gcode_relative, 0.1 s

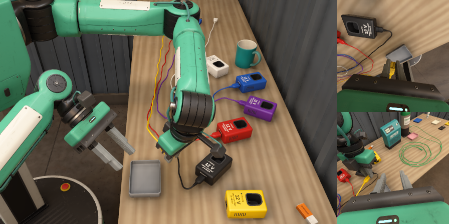R 534 142 230, 75 20 -63, 26 -96 0, 40. L 560 275 141, -29 1 -96, -5 -100 0, 15. Camera 928 -131 795, -50 54 -68, 73 68 0

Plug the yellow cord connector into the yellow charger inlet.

T1 G91 G1 X4.6 Y4.4 Z-3.0
T2 G91 G1 X13.4 Y-12.7 Z2.2 A-0.1 B1.2 C3.6 S0.0
